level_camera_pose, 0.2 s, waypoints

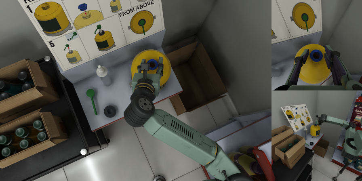R 61 791 257, 20 62 76, 98 -17 -12, 50. Base. Camera 1005, 0 98 20, 100 0 0
R515698314520562576598483488050 B500500500

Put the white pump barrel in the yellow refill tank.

R511695309516562577598485492050
